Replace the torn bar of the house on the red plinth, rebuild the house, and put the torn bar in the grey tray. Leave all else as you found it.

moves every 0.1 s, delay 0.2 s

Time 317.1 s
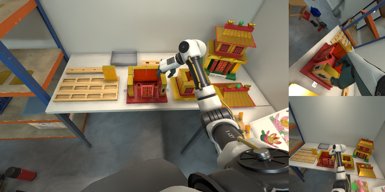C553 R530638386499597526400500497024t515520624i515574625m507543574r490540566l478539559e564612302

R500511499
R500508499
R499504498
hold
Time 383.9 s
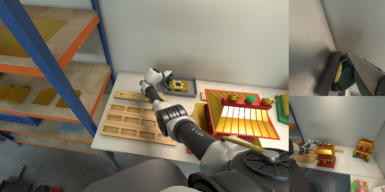C553 R545670401563577490515500599051t514502624i515592625m506544567r490542560l478541555e526612306

Rm500500505r500498503
Rm500500504r500499503l500500502
hold
Rr500500502
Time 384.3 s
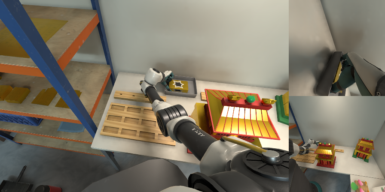C553 R545670401563577490515500599063t514494624i515600625m506544571r490540563l478541557e526612305

Rm500500501
Rl501499501
hold
hold
Rl501499501
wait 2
R500492499
R500486499
R500478499
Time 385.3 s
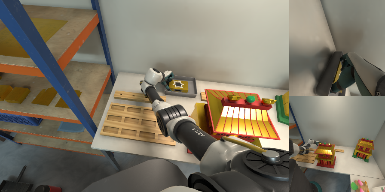C553 R545670401563577490515500599064t514493624i515600625m506544574r490540566l479539559e526612305

R500473498
R498463496
R497455493
R494451488
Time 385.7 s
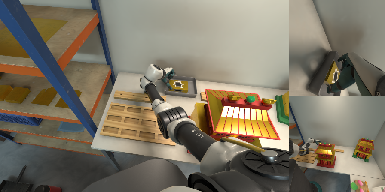C553 R545663401563577491515500599064t514493624i515600625m506544574r490540566l479539559e526614304

R493452484
R492455483
R493459483
R494468486
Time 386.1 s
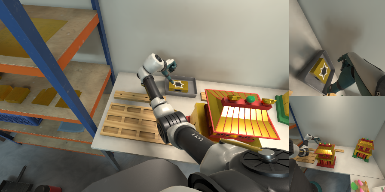C553 R543642396563577491515500599064t514493624i515600625m506544574r490540566l479539559e525617300

R496478491
R498488495
hold
hold
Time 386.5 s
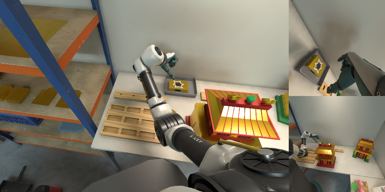C553 R541631392563577491515500599064t514493624i515600625m506544574r490540566l479539559e524617299

hold
hold
hold
hold
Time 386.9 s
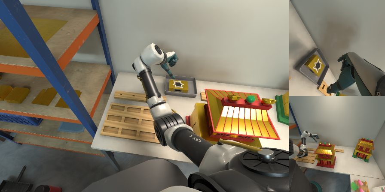C553 R541630391563577490515500599064t514493624i515600625m506544574r490540566l479539559e524617299

hold
hold
hold
hold
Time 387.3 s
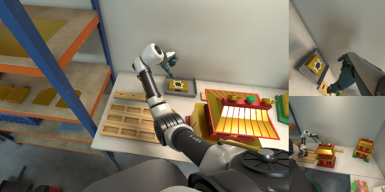C553 R541630391563577490515500599064t514493624i515600625m506544574r490540566l479539559e524617299

done
